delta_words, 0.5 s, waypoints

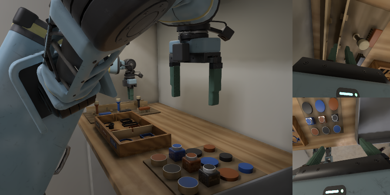R 101 96 497, 0 100 0, 52 0 -85, 110. L -108 274 1397, 0 100 0, 42 0 -91, 24. Base. Camera 358, -1 19 98, 100 4 0

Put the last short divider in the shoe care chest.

R right 0 L right 1 down 12 away 11 tipaway 0 B500500500
